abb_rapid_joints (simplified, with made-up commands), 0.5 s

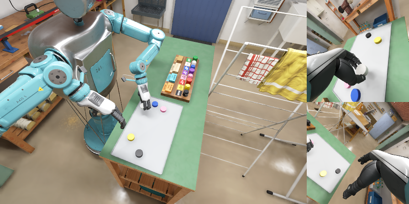R joints 111 89 -71 140 86 -87 51, 368 -331 307, 0 0 -100, 100 0 0, 96, tips 15 -12 123, 21 106 124, 4 106 125. L joints 81 17 -94 114 40 -68 62, 405 -62 82, 0 0 -100, -73 69 0, 29, tips 14 -25 124, 24 -71 125, 6 -67 125. Torso joints 300. Base. Camera 602 -576 797, -17 60 -78, 95 32 4
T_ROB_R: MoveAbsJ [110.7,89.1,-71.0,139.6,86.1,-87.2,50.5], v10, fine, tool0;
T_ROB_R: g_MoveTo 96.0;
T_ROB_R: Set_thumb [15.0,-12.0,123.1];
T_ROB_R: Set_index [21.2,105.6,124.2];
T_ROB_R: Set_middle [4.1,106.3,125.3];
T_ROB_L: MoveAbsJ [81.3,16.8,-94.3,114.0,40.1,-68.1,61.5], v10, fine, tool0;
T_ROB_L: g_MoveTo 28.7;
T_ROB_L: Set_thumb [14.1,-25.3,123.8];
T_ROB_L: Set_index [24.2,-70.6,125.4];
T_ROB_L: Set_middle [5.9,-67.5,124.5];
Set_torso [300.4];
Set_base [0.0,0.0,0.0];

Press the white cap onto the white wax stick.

T_ROB_R: MoveAbsJ [110.7,89.1,-70.9,139.6,86.2,-87.3,50.5], v10, fine, tool0;
T_ROB_L: MoveAbsJ [83.1,35.6,-90.1,121.7,43.7,-69.1,62.0], v300, fine, tool0;
T_ROB_L: g_MoveTo 13.9;
T_ROB_L: Set_thumb [18.3,-59.7,109.8];
T_ROB_L: Set_index [21.2,-50.6,119.3];
T_ROB_L: Set_middle [5.2,-51.9,118.0];
